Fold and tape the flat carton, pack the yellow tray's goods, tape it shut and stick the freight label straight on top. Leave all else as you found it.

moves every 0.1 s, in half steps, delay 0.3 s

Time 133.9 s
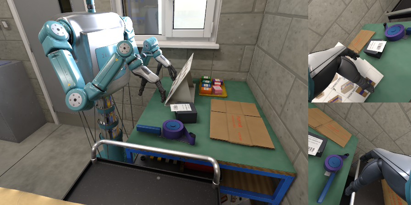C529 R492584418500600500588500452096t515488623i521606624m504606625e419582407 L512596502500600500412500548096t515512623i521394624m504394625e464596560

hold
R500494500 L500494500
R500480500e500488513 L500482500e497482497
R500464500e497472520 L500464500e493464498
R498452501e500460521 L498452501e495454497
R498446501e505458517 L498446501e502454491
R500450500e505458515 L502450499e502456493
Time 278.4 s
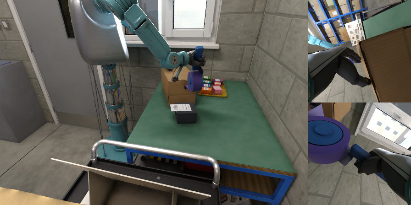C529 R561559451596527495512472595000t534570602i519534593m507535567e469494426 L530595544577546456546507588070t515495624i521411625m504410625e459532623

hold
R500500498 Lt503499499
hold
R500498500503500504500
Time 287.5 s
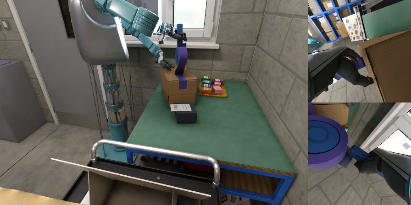C529 R550539523596512476519530593000t533570602i520534589m505538568e489512443 L526592543585541466535506594072t523497624i522410626m504410625e452539629

L472512491494470483500
R499512504t495515485i500496494m500503495 L481522496498478488500
R498514513502500498500 L489528498499488494500
R496514533500500498500t494515485i500497493 L498522498
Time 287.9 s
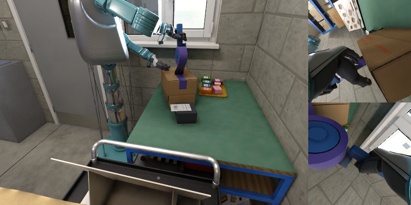C529 R549539523596512476519530593000t533570602i520534589m505538568e489512443 L519592542595527487512506599071t516496625i521411625m504410625e428559620

R495516554498500498500m500502493 L500514500
R493516567498500498500t493515486m501501492
R494516571496502501500t492515485m501501490
R492516571496500501500 Lt504500500
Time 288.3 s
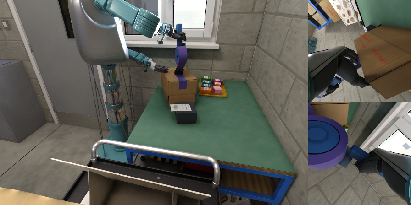C529 R549539526596511476520531593000t533570601i520534588m505538569e491514445 L516596541598521496503507600070t513496624i520411625m504410625e416563609

R492516573498500498500 Lt505500501i502500500
R492516573498500498500e524530577 Lt506500501
R492516573498500498500e520526578 Li503500500
R492516571498500498500e513526577 Lt507500500
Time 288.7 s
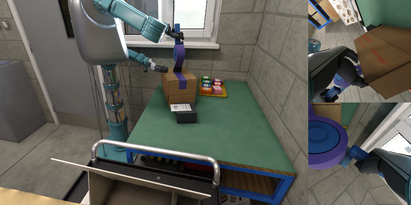C529 R547540540596510475520536591000t533570601i520535588m506538568e498522460 L516596541598520496502508600070t512496624i520411625m504410625e416563609

R490516571500500498500e509524576 L502510500500500502500
R490516573500500498500 Lt507500500
R492516573498500498500 Lt508499500
R493514567496498499500
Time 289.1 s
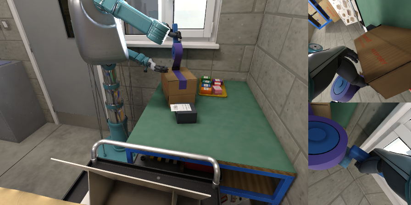C529 R546540555596508474520540589000t532570602i520535587m506538568e503527476 L516596541598520496502508600070t513496624i520411625m504410625e416563609

R492512561496498499500
R493510555493500497500 Lt508499501i503499501
R494510552491500498500t495515485m500503495 Lt509499501
R497512547487500498500i500497493
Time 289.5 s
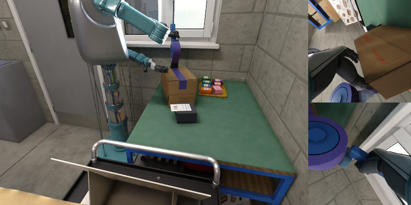C529 R544541569596506474521546587000t532570602i520535587m506538568e504529492 L516596541598520496502508600070t513496624i521411625m504410625e416564608

R498508543485500497500t494512488m498504496
R496514542483498497500m497503495 Lt509499500
R494518542481498498500t493513487
R496520542482498500500m497503494
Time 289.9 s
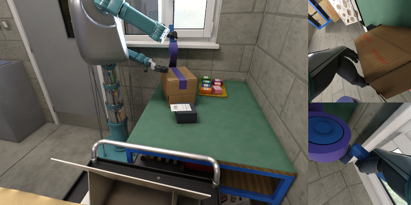C529 R543543580596502474521552582000t533573599i521536587m506537568e504530504 L516596541598520496502508600070t514496625i521411626m504410625e416564609

R496522542480500500500 Lt510499500i503499499
R497526535480500500500
R498530531482500500500
R499534525482500500500 Lt510498500i502499500
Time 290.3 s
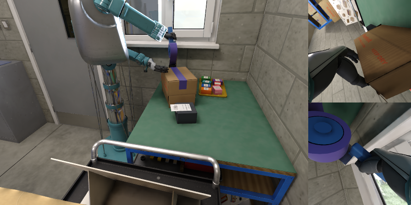C529 R541546589597496474522562575000t533573599i521536587m504537568e501529515 L516596541598520496502507600070t514496624i521411626m504410625e416564609

R498536521482498500500
R500532510480498500500
R502524498480500500500
R501514494478500500500
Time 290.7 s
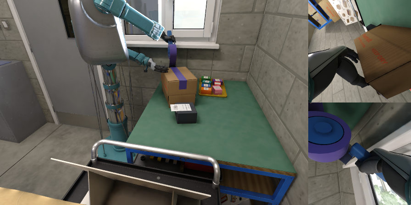C529 R541552596596491474524571566000t533573599i521536587m504537568e497530524 L517596541598520496502507600071t515496624i522411625m504410625e416564609

R501506496475500499500 Li501500500
R502500498473500499500e499486516
R502500498473500499500
R504500497478500500500 Lt510498501
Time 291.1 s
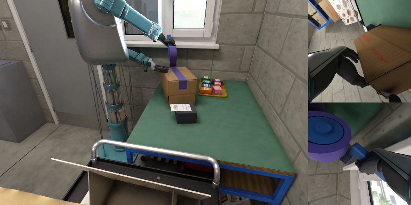C529 R541558597596487476525579556000t533573599i521536587m504537568e495530528 L516596541598520496502507600070t515496624i522411625m504410625e416564609

R503502495482500500500t495512488m503504497 Li501500501
Rt494512487m504505498 Lt511499501
Rt494513486m504505498
R503500495492498502500t493513486m501505498
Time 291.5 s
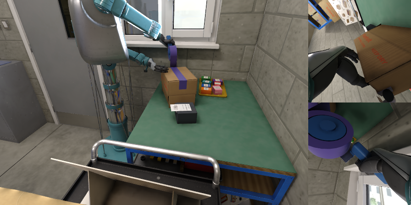C529 R540558597596482479526586544000t533574598i521537587m504535568e495529531 L516596542598520496502507600070t515495624i521411625m504410625e416563608

Rm498505498
Rt494513486m496505498 Lt511498500
hold
R503496493492500500500
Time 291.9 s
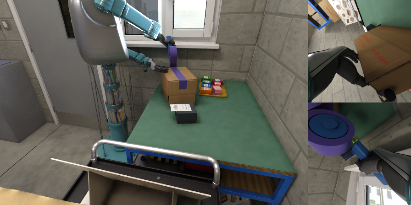C529 R540558597596481479527587541000t533575598i521538587m509535569e494528531 L516596541598520496502507600070t514496625i521411626m504410625e416563608

R502494491488500500500 Li502499499
R504492489484498501500 Lt511498499
R504492489484498499500
R504494489485500499500
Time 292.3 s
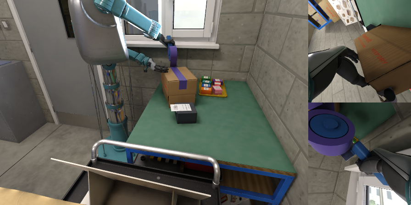C529 R540557597596480479527588540000t533575598i521538587m506535569e494528531 L516596541598520496502507600070t515496625i521411626m504410625e416563608

R504496491
Rt495512486m499504496 Lt512499500
Rt494513485m498504496
R505500495 Lt512500500i501502500
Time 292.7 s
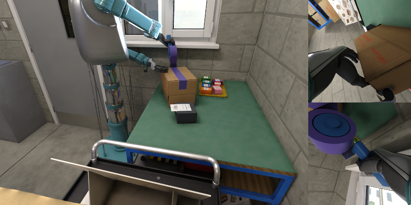C529 R540556596596479479527589537000t533576597i521538587m506535570e495528531 L516596541598520496502507600070t515494624i521409625m504410625e416563608

R505506495m496504496 Lt512501501i501502501
R505514493488498500500t494514484m496504497
R503522493e489518498 Li501502501
R504524491e489522494 Lt512501500
R504516481496498501500
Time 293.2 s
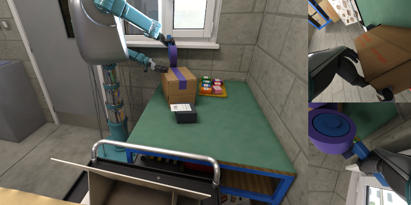C529 R541556596596479479527589537000t533576597i521538587m506534569e495528531 L516596541598520496503507600070t515495624i521410625m504410625e416563608

R507504472502496502500m502504497 Li501502500
R507494466509496502500t493514484m503505498 Lt512502499
R507488464511498502500m503505498
R507486466513498502500 Lt512502500
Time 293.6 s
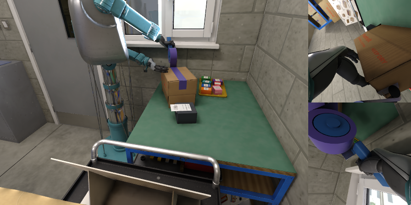C529 R541560595596480479527588538000t533576597i521538587m504534570e493531530 L516595541598520496503507600070t515495625i521410626m504410625e416563608

R508486468513498504500m499505498 Li500502500
R507488466515500503500m496505498
R505488466515500503500t494514484m497504496
R505488466515498503500m496504496
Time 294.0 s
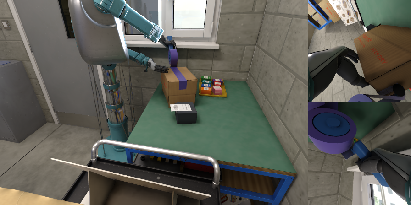C529 R541558588596484477526583550000t533576597i521538587m508534570e497533521 L516595541598520496503507600070t515496624i521411625m504410625e416563609

R505488466515498503500t493514483
R507490472513498502500
R505490485508500500500t494514483m499504497
R502490508m500504497
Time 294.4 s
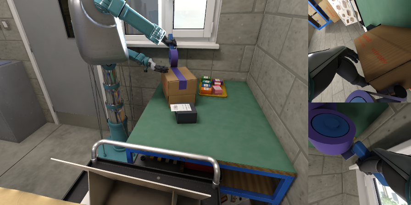C529 R542556582596490475524575562000t533576598i521538587m505534570e500533512 L516596541598520496503507600070t515495624i521411625m504410625e416563608

R498486533494498499500
R495484548492498500500
R494484552492498502500m502504496 L499512504i501500500
R495480548496500503500 L497508505
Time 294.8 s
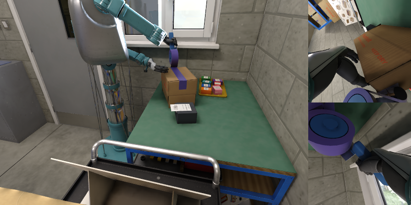C529 R543554579596493474524569569000t533576597i521538587m504535569e500534508 L516596541598520496502507600070t515496625i521411625m504410625e416563608

R496474542504500501500t493514483m503504495e498482539 L496502503i502500500
R497464527517500503500e510476518 L492490502i501501501
R500454510527500505500t494514483m500503495e515480495 L485474499t510502499
R501440494529500504500m498504496e516486478 L473460497i499500500
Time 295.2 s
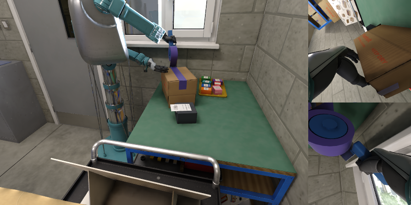C529 R542550590596492475523571566000t533576597i521538587m506535569e499532518 L516595541598520496502507600070t516495625i521411625m504410625e416564609

R502432481523498504500e519484472 L464450495
R501434475515500503500e519482474 L460452494t492500500
R503444475507500503500 L464460495t490499501
R503466485502500502500 L479476496t491499500
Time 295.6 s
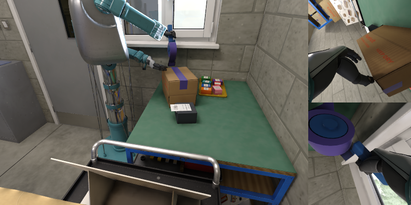C529 R541541593597498474522559578000t533576597i521538587m507535569e501528518 L513590541598521497502507600071t526497624i522412626m504410625e414564612

R501488494 L494492499t495499500
Rt493514483
Rm499504496
Rt494514483
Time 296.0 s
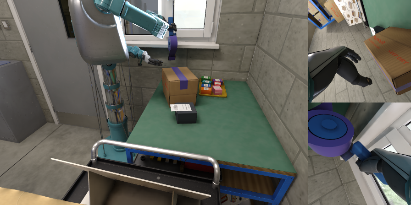C529 R542530588597501475521553582000t533576597i521538587m506535569e504525513 L506582540598522496502507600071t517496624i521411625m504410625e409564616

R501504494503504504500
R501508485507508507500
R501516473514512509500
R501522463521516514500
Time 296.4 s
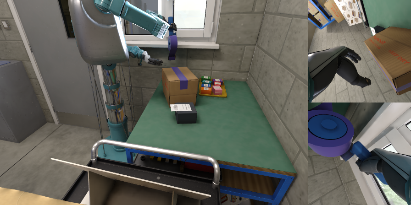C529 R542530588597501474521553582000t533576597i521538587m505535569e504525513 L506582540598521496502507600070t515496624i521411625m504410625e409564616

R502526457526520515500
R504526456528522517500
R503526454528522517500
R501526455528522517500
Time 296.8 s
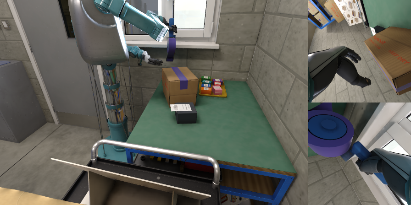C529 R542535581593513466526544586000t533576597i521538587m505536569e503529510 L506582540598521496502507600070t515496624i521411625m504410625e409564616

R501526453528522517500
R503528454528522517500
R503526454528522519500
R503526454528522519500
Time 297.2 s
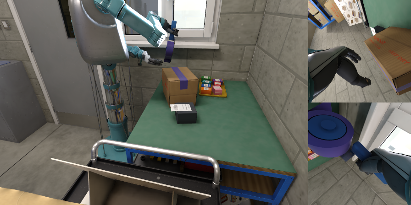C529 R542541571584531456536529589000t533576597i521538587m505536569e500534504 L506582540598521496502507600070t515496624i521411625m504410625e409564616

R501526455528522517500
R501526453527522515500e484516460
R499524455529524514500e484516460
R499522455529524514500
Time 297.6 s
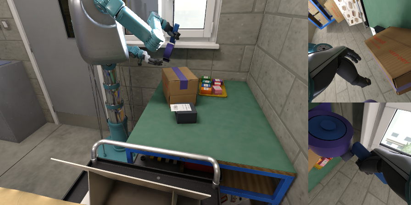C529 R543548561572550452547516587000t533576598i521538587m505536568e497540497 L507582540598521496502507600070t515496624i521411625m504410625e409564616

R498522458527526515500
R496520458526526515500
R494520458526526515500
R494520458527528513500
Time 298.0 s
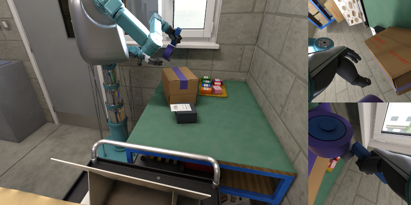C529 R542554552558566452561504579000t533575598i521538587m505536568e493543489 L506582540598521496502507600070t515496624i521411625m504410625e409564616

R492520459527528511500
R492520459525530511500
R492518459525530513500
R492518459525528513500
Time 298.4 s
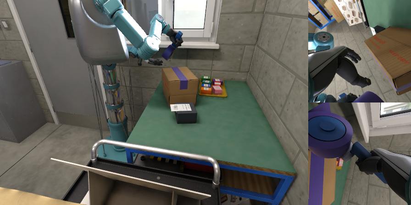C529 R541559543542579456575496566000t533575598i521538587m505536568e488547483 L506582540598521496502507600070t515496624i521411625m504410625e409564616

R492518459527528511500
R492518459527530511500
R492518459527530511500
R489520457525528511500
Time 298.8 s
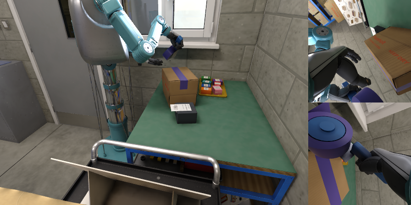C529 R538564534527589463588494548000t533575598i521538587m505536568e482550478 L507582540598521496502507600070t515496624i521411625m504410625e409564616

R489518457525528511500
R489518455525530511500e466508472
R489518453524532509500e464506473
R487518456522530508500
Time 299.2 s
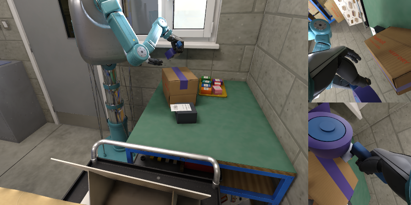C529 R536569526513596475596494527000t533575598i521538587m505536568e475553473 L507582540598521496502507600070t515496624i521411625m504410625e409564616

R492510471515518505500
hold
hold
hold
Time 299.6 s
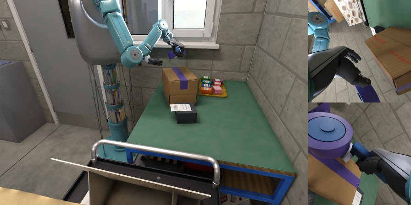C529 R533573517503599487600498505000t533575598i521538587m505536568e467555468 L507582540598521496502507600070t515496624i521411625m504410625e409564616

hold
R498496500504500499500
hold
hold
hold
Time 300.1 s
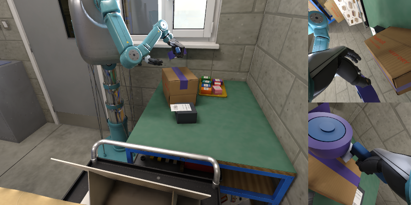C529 R533573516503599488600498504000t533575598i521538587m505536568e466555468 L507582540598521496502507600070t515496624i521411625m504410625e409564616

R492506479511514502500
R485514454519526504500
R480518439521534504500
R477516437519536504500
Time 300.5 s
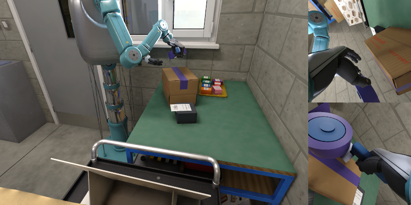C529 R533573516503599489600498503000t533575598i521538587m505536568e466555468 L507582540598521496502507600070t515496624i521411625m504410625e409564616

R475516438517536505500
R477516435515536503500
R474516434515536503500
R474516432515536503500
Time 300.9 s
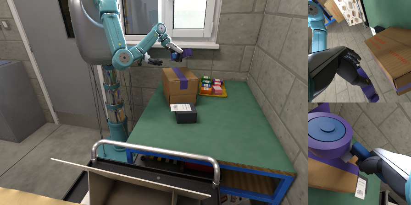C529 R528577504498600502598503479000t533575598i521538587m505536568e456556463 L506582540598521496502507600070t515496624i521411625m504410625e409564616

R474518432513536504500
R473518434513536504500
R472520434513536504500e450498494
R472524432513536502500e451496498
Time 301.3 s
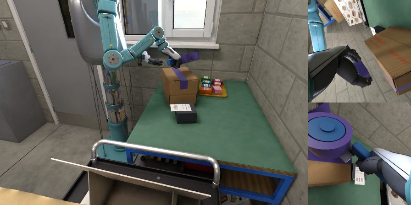C529 R523581490497599512589509455000t533575598i521538587m505536568e445556460 L506582540598521496502507600070t515496624i521411625m504410625e409564616

R470530433513536504500e450498504
R466534433511538504500e453498509
R467542435509538504500
R464550434509536506500
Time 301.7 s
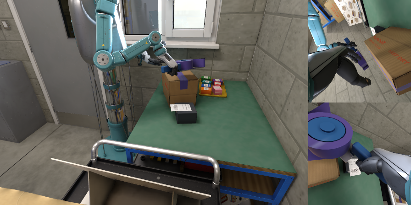C529 R517587476498598521573516434000t533575598i521538587m505536568e434556459 L506582540598521496502507600070t515496624i521411625m504410625e409564616

R462556434508536509500
R460560435508536509500
R458564435505536507500
R458568435505536507500
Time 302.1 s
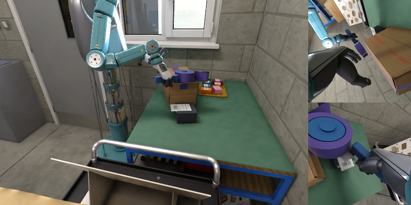C529 R510596462499596529552525418000t533575598i521538587m505536568e426556462 L506582540598521496502507600070t515496624i521411625m504410625e409564616

R458570435506536509500
R459570437506536509500e499502506
R461568438506536509500e505502503
R463562440504532507500e510504500
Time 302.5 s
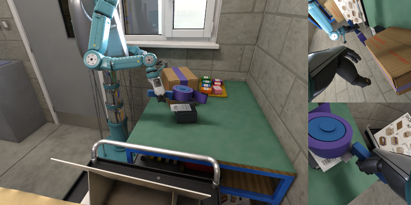C529 R501611449499594533526533409000t533575598i521538587m505536568e422557465 L506582540598521496502507600070t515496624i521411625m504410625e409564616

R471546455501524506500e508504500
R482528471500516502500e504502501
R491512485e500500502
Re495500503
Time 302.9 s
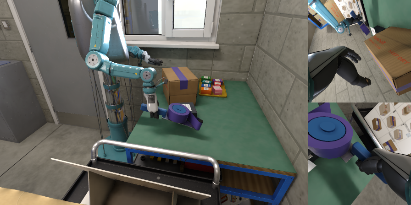C529 R493625436500593538500538407000t533575598i521538587m505536568e424557465 L506582540598521496502507600070t515496624i521411625m504410625e409564616

hold
R500496500497500496500
hold
R500498500497500495500
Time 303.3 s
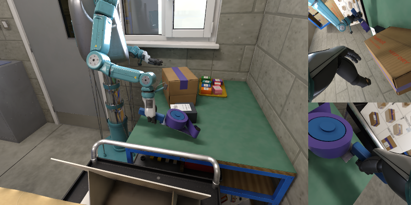C529 R491628434501592538495538408000t533575598i521538587m505536568e425558465 L506582540598521496502507600070t515496624i521411625m504410625e409564616

hold
hold
R500504502499502496500
R500514502499504496500
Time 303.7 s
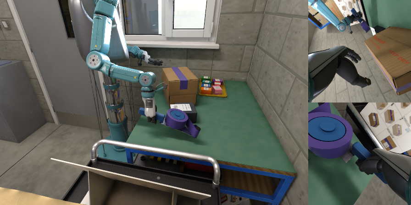C529 R491628434502593537495537407000t533575598i521538587m505536568e425558466 L506582540598521496502507600070t515496624i521411625m504410625e409565616

R500526502499506494500
R502532500499506494500
R502532500499504494500
R500526500
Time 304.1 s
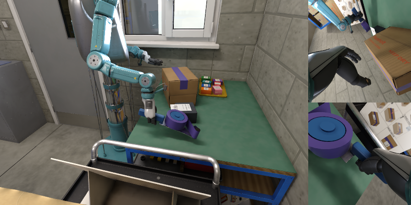C529 R491631434503593537494537407000t533575598i521538587m505536568e425558466 L506582540598521496502507600070t515496624i521411625m504410625e409565616

R500518500
R500510500
hold
hold
